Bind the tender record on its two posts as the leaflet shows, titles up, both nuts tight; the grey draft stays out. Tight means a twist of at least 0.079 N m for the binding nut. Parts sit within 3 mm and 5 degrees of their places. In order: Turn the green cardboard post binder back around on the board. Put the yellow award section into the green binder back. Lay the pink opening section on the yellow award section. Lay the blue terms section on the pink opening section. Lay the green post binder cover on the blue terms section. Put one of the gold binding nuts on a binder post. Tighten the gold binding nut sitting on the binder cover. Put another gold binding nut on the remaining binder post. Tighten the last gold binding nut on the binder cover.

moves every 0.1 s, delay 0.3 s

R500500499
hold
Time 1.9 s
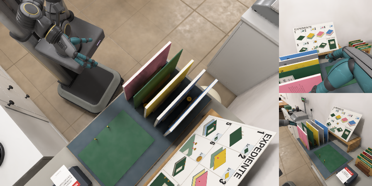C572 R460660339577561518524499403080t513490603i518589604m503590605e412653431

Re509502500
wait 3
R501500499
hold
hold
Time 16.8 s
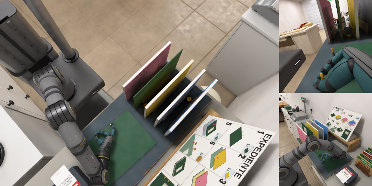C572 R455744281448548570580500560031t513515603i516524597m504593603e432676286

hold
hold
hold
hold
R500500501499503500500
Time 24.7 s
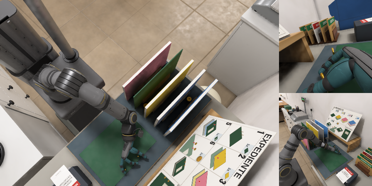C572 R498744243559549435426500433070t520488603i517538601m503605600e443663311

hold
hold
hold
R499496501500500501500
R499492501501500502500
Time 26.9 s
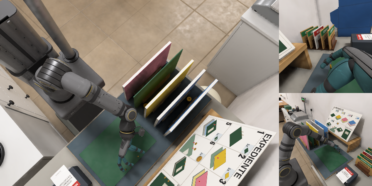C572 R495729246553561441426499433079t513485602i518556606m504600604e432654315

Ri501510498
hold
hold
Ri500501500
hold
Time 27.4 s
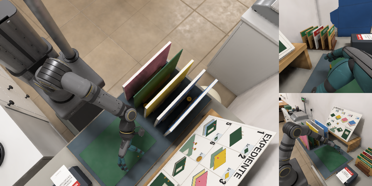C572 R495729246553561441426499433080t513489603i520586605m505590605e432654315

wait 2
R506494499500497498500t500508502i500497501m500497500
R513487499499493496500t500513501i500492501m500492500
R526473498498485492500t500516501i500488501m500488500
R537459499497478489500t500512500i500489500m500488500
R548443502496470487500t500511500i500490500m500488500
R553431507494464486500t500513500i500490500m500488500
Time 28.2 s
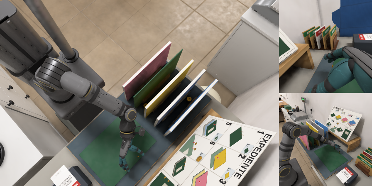C572 R497727246556560443428500430071t512499605i520582606m505584605e432654316

R553422516492459488500t500512500i500489500m500488500
R549417524489456491500t500504500i500490500m500488500
R540416534487454496500t500503500i500495500m500495500
R532419542484454501500t501500500i500497500
R520428549482455508500t501508498i500495499m500497499
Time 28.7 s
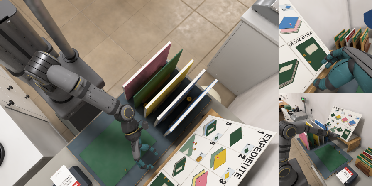C572 R516705250583546468462504408035t512517605i520565606m505565605e425649319

R510439553480457514500t500501500i500497500m501497500
R499453554479461521500t500507499i499495499m500496499
R490467552477465527500t501516496i499491498m500492498
R480481546477470533500t500499500i500501500m500501500
R471493538477476537500m500503501
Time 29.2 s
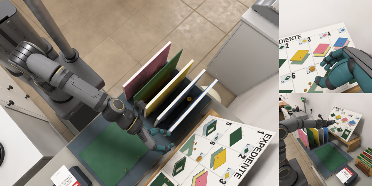C572 R527678267587548509519484403025t513521604i520559605m505559605e414645325

R463503528478482541500
R457510519478488544500
R456515508481492545500
R458519499485496544500
R467522492491498539500
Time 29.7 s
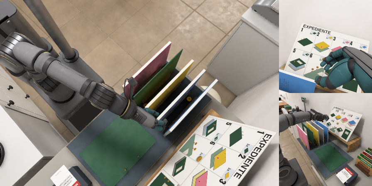C572 R515674284549586514563477426025t513521604i520559605m505559605e405643332

R478523489497500533500
R491520488502500525500
R499517490504500517500
R502512492504500510500
hold
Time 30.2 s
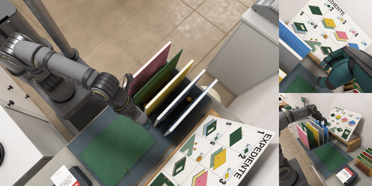C572 R502681283506600502572497430025t513521604i520559605m505559605e407643331

hold
hold
hold
hold
hold
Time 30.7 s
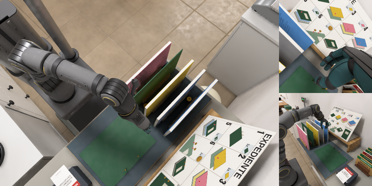C572 R502685281494600506571508430025t513521604i520559605m505559605e413645326

B500503500
B498513500
B496527500
B494541500
B492553500
B491561500
B491564500
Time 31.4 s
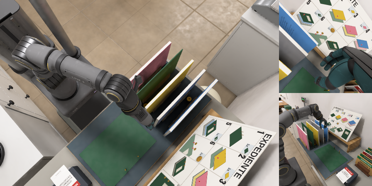C572 R508685288494600506571508430025t513521604i520559605m505559605e419645334

B491563501
B491560501
R499499499 B492552500
B494541500
B496527500
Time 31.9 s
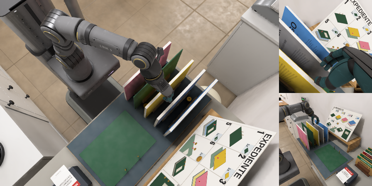C572 R525685312494600506571508430025t513521604i520559605m505559605e434645354

hold
hold
hold
hold
hold
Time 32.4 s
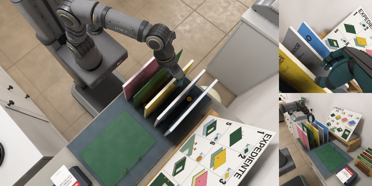C572 R533685324494600506571508430025t513521604i520559605m505559605e444645369

hold
hold
R500504499
R500509499
R500518499
R500527498
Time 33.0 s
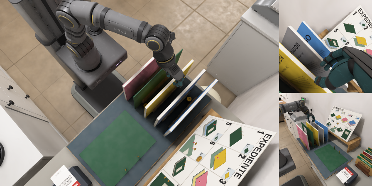C572 R533685324494600506571508430025t513521604i520559605m505559605e444645369

R499537498
R499545498
R499551499
R500554499
R500550500
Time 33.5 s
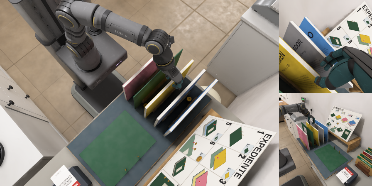C572 R533693324494600506571508430025t513521604i520559605m505559605e444645369

R500543500
R499530500
R499519500
hold
R500504499
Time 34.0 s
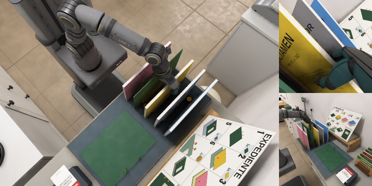C572 R533710323494600506571508430025t513521604i520559605m505559605e445645368

hold
hold
Rt500502500i500497500m500497500
Rt500504500i500495500m500495500
Rt500504500i500495500m500495500
Rt500504500i500495500m500495500
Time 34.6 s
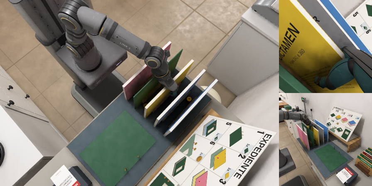C572 R533715323494600506571508430025t513521604i520559605m505559605e446645367

Rt500498500i500495500m500495500
Ri500495500m500495500
Ri500495500m500495500
Ri500494500m500499500
Rt500505499i500498499m500498499
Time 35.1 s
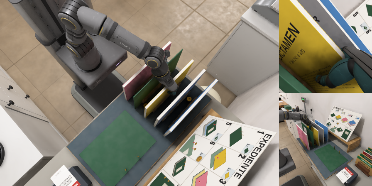C572 R533715323494600506571508430014t513523604i520550606m505550605e446645367

Rt501513497i499495497m500495497
Rt502519495i498492496m500492496
Rt502516495i498490496m499491495
Ri498489496m499490495
R500500499
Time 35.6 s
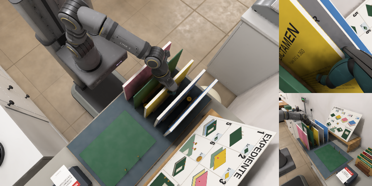C572 R533715323494600505571508430007t513528603i520548605m506548605e446645367

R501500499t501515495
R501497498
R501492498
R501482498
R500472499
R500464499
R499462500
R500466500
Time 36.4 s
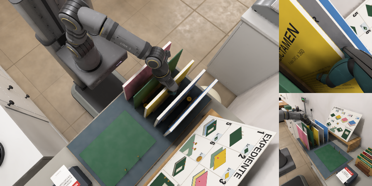C572 R534714323494600506571508430007t513528604i521547605m505548605e446645367

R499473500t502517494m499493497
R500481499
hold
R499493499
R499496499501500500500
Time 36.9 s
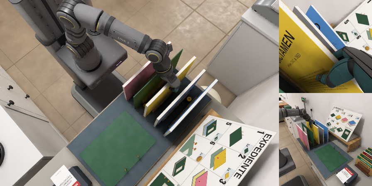C572 R534702323494600506571508430007t513527604i521546605m505547604e445645368

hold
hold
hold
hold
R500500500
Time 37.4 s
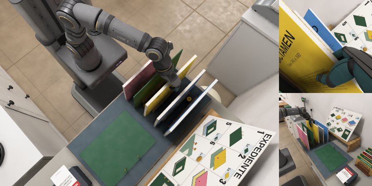C572 R534700323494600506571509430007t513527604i521546605m504547604e445645368

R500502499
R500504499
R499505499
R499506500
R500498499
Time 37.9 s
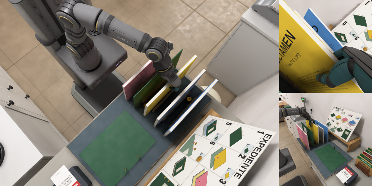C572 R534700323494600506571509430007t513527604i521546605m504547604e445645368

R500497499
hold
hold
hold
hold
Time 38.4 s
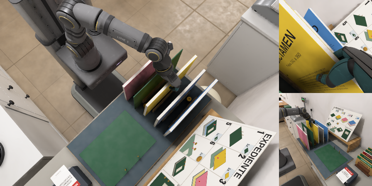C572 R534700323494600506571509430007t513527604i521546605m504546604e445645368

R499500500t501511496i498495498m500496498
Rt500502500i500499500m500499500
Rt500499500i500501500m500501500
Rt500499500i500501500m500502500
Rt500499500i500502500m500502500
Rt500498500i500503500m500503500
Rt500496500i500508500m500506500
Rt500497500m500506500
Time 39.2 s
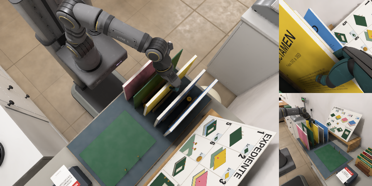C572 R534700323494600506571509430011t512525604i520548605m504549605e445645368

Rt500499500
Rm501502500
Rm501501500
R499502500
R499504500
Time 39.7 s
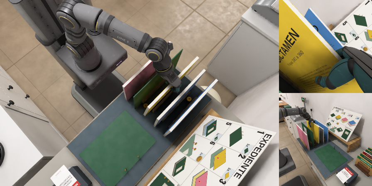C572 R534700323494600506571509430021t512522604i521556605m505556605e445645368

R499507501
R499509501
R499509501
R498507500
hold
hold
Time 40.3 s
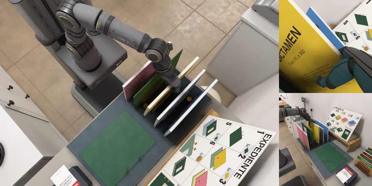C572 R534702323494600506571509430022t512522604i521557605m505557605e445645368

R500501499
hold
hold
hold
R500502500
R499503500
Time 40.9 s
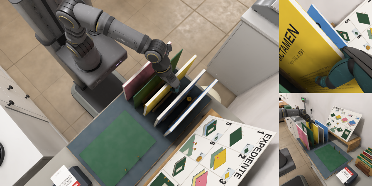C572 R533704323494600506571509430022t512522604i521556605m505556605e445645369

R499505500
R499505499
R500500499
hold
hold
Rt500501500
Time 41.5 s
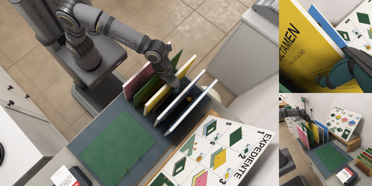C572 R533704324494600506571508430022t512522604i521556605m505556605e445645369

hold
Rt501501500
Rt501500500i499499500m500499500
Ri499495500m500496500
Rt500499500m500496500
Ri500495500m500496500
Ri500495500m500495500
Ri500495500
Ri500495500m500495500
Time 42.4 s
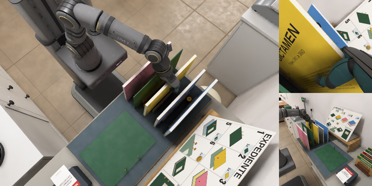C572 R533704324494600506571509430018t513522604i520553605m505553605e445645369

Ri500499500m500495500
Rt500502500i500498500m500499500
Rt501510498i499495498m499497498
Rt501517495i498491496m499494496
Rt501519494i498489495m499491495
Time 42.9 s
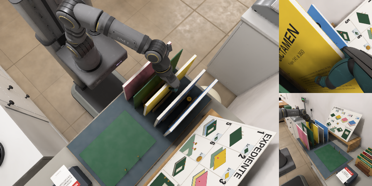C572 R534704323494600506571509430013t513522604i520548606m506548606e445645369

Rt501516495
Ri498489496m500491496
R500499499
R501498498t501516494
R501496498
R501493498
R500489499
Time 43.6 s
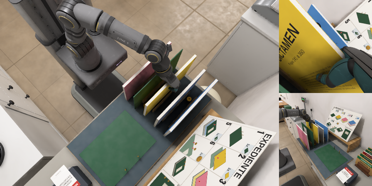C572 R534704323494600506571508430007t513527604i520546605m506547605e445645369

R500486499
R500487499
R500488499
hold
hold
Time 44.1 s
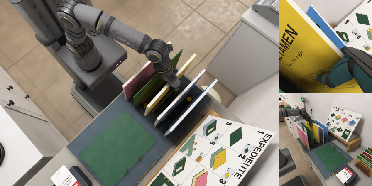C572 R534702323494600506571509430007t513527604i520546605m506547605e445645368

hold
hold
R496496496
R491495491
R482492482
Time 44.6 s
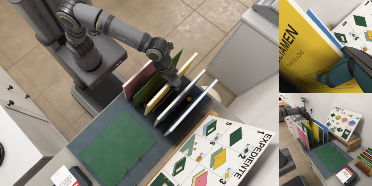C572 R534700323494600506571509430007t513527604i520546605m506547605e445645368

R473491473
R461490462
R451490453
R443493446
R439494441
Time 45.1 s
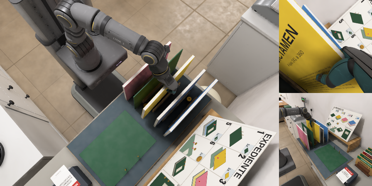C572 R528698316494600506571509430007t513527604i520546605m506547605e442644369

R436496438
R434497437
R434498437
R434498437t502517494m498491495
R438499441501503501500
